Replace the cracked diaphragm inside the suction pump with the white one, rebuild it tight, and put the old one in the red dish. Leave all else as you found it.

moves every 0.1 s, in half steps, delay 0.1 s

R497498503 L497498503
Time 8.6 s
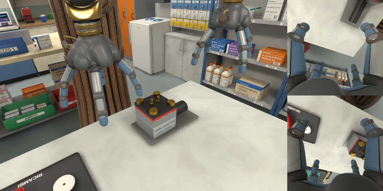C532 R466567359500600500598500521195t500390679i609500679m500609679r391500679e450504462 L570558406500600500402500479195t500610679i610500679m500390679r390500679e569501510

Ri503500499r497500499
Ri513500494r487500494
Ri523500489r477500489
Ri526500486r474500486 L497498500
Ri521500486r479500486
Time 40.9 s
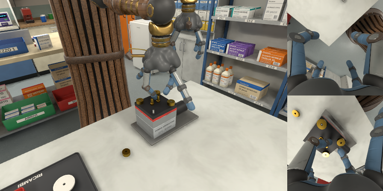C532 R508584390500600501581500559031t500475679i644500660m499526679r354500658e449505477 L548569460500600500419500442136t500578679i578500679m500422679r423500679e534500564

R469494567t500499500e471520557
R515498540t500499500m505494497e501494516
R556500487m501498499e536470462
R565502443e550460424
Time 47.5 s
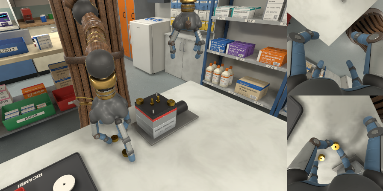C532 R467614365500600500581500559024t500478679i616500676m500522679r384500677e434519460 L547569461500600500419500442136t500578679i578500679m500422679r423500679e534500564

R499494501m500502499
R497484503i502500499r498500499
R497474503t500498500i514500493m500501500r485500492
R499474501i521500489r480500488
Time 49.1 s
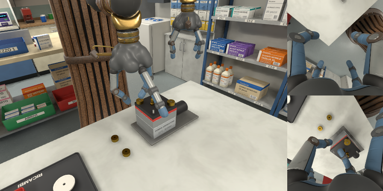C532 R494575371500600500581500559031t500475679i645500659m500525679r354500657e452503466 L547568461500600500419500442136t500578679i578500679m500422679r423500679e534500564

R598498527e530462486
R581498523
R564498520
R545498513
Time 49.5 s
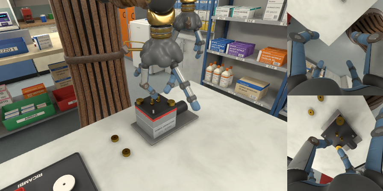C532 R514575376499600500581500559031t500475679i645500659m500525679r354500657e457496463 L547569461500600500419500442136t500578679i578500679m500422679r423500679e534500564

R527498508
R511498506
hold
hold
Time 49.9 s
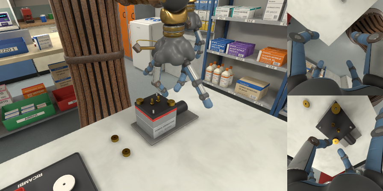C532 R520575378500600500581500559031t500475679i645500659m500525679r354500657e458494462 L547568461500600500419500442136t500578679i578500679m500422679r423500679e534500564

R497498500
R497500500
R499506501500502500500
R497516503
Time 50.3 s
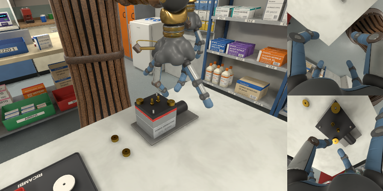C532 R520575378500600500581500559031t500475679i645500659m500525679r354500657e458494462 L547568461500600500419500442136t500578679i578500679m500422679r423500679e534500564

R497530503
R497538503e496504490
R496532501e498502491
R497522497
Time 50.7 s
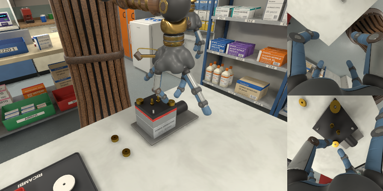C532 R520582378500600500581500558031t500475679i645500659m500525679r354500657e457496460 L547568461500600500419500442136t500578679i578500679m500422679r423500679e534500564

R500510476
R499502463
R470498500
R447498549e478536577
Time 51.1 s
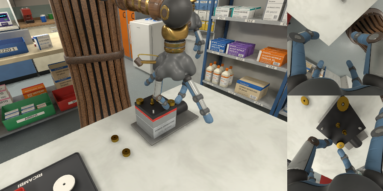C532 R520584373500600500581500558031t500475679i645500659m500526679r354500657e457495454 L547568461500600500419500442136t500578679i578500679m500422679r423500679e534500564

R476498568m504498500e486522570
R522502553m508493498e505494520
R558500501m504496499e525464453
R567500452m501499500e531448404
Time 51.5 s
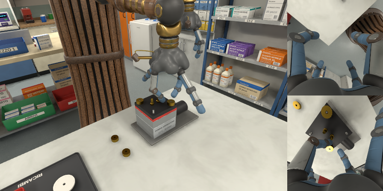C532 R521584383500600500581500558032t500473679i645500659m499525679r354500657e457496462 L547568461500600500419500442136t500578679i578500679m500422679r423500679e534500564

R528498433e518464419
R477506448t500504499
R435502497
R423494552
